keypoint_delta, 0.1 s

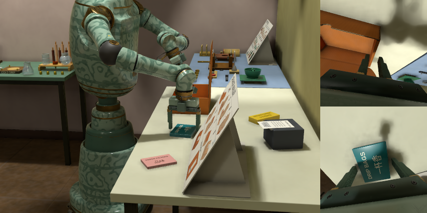R 83 587 1628, 0 100 1, 95 1 -30, 100. L 120 498 2109, 46 89 -7, 15 0 99, 26. Base. Camera 610, -1 29 96, 100 2 0

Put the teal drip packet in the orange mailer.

R499508500506502498497500500 L500500500 B500500500
